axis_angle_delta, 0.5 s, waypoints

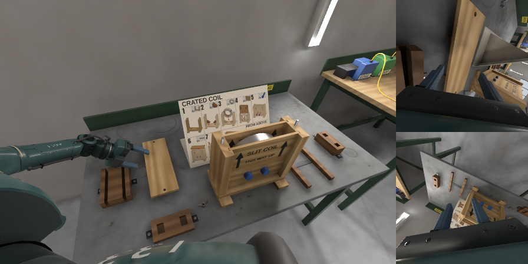R 449 -328 383, 48 10 -87, -84 34 -42, 44. L 472 405 86, 46 -58 -67, 41 -53 74, 81. Base. Head 19 43. Camera 107 27 681, 69 24 -69, 33 -94 0

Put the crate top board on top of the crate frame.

right position: 0.0 0.0 0.0
left position: 2.2 -3.2 -3.7; rotation: -0.22 0.66 0.72 0.7
base: 0.0 0.0 0.0
